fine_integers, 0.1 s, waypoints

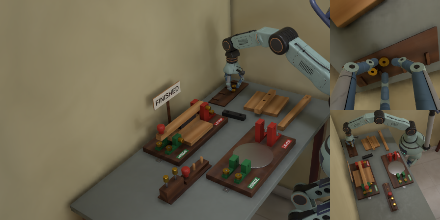R 530 -336 47, -1 0 -100, 94 35 0, 36, tips 0 -26 147, 23 13 146, -22 13 147. Base. Camera 65 1613 1150, 35 -78 -52, -93 -36 -9
52981,-33591,4745,-17825,-25775,5,3614,0,-2636,14686,2276,1276,14635,-2231,1288,14655,0,0,0

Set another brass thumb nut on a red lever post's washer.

52958,-33556,4810,-17726,-25910,-83,3541,0,-2641,14683,2314,1348,14674,-2242,1286,14650,-7,6,0
